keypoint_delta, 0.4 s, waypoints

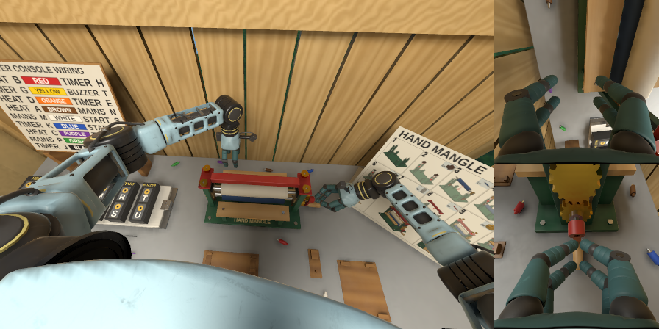R 289 683 278, -69 72 6, 8 0 100, 1, tips 18 -5 131, 19 12 131, -19 12 131, -19 -8 131. L -59 596 422, -1 99 -11, -7 -11 -99, 53, tips 18 35 131, 19 -35 131, -19 -35 131, -19 35 131. Base. Camera 1548, 0 84 55, 100 0 0

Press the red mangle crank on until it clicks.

R485500502501500504500500495t500508496i500487495m500487495r500512495 L500500500500500505499499496t500500500i500500500m500500500r500500500
